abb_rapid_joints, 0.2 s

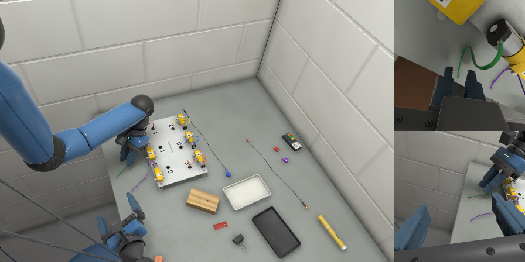R joints -33 -21 93 79 -59 57, 222 103 121, -9 95 -31, 90 21 37, 94. L joints 25 -3 88 3 -110 6, 298 305 41, -36 -22 -91, 51 -86 0, 22. Torso joints 830. Base. Camera 238 -298 983, 29 54 -79, 92 -38 8
T_ROB_R: MoveAbsJ [-33.5,-21.0,93.2,79.5,-58.8,56.6], vmax, fine, tool0;
T_ROB_R: g_MoveTo 94.0;
T_ROB_L: MoveAbsJ [24.7,-3.3,88.1,2.7,-109.6,6.1], vmax, fine, tool0;
T_ROB_L: g_MoveTo 21.7;
Set_torso [829.6];
Set_base [0.0,0.0,0.0];

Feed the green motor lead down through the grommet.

T_ROB_L: MoveAbsJ [24.7,-3.4,86.9,2.6,-108.3,6.1], vmax, fine, tool0;
Set_base [-0.2,0.0,0.0];
